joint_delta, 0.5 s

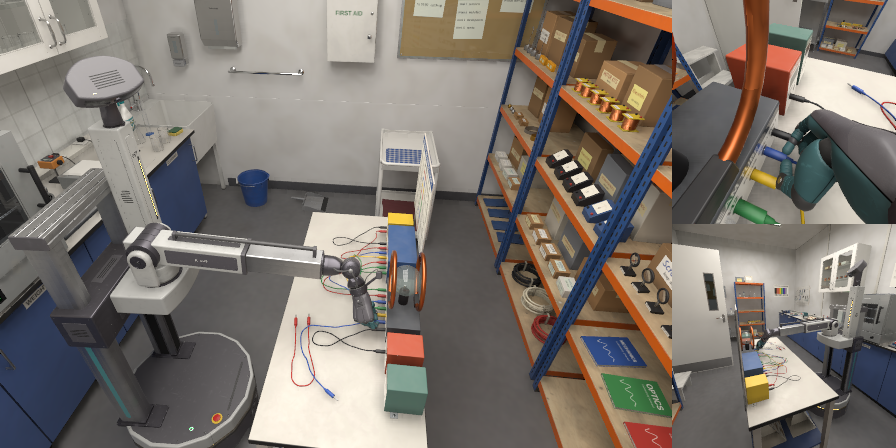R joints 2 87 242 -30 -65 111, 872 -103 32, 49 15 -86, -5 -98 -21, 0, tips 12 37 104, 19 56 103, 7 32 70, -8 29 64, -17 31 57. Torso joints 611. Base. Camera 771 -1040 1152, -5 81 -59, 100 6 1

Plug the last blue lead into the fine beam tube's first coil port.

R501499501503501497501t504509495i502492495m500500500r500500499l501499501 B500500500
